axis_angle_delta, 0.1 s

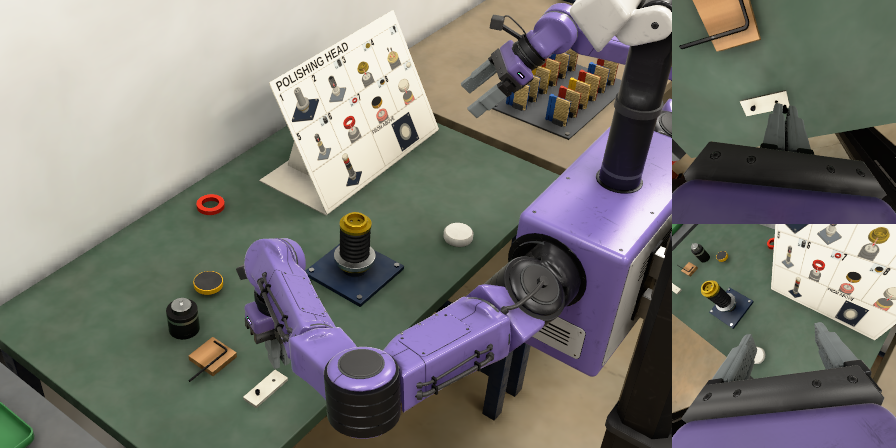R 451 -260 257, 54 46 -71, 64 -77 0, 82. L 423 368 58, 0 0 -100, -42 -91 0, 7. Base. Camera -301 1155 1215, 47 -61 -63, -79 -62 1

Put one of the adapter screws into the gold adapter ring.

right position: 0.0 0.0 0.0
left position: 1.1 -5.5 2.4; rotation: 0.00 0.00 1.00 3.0; gripper: 0.0
base: 0.0 0.0 0.0
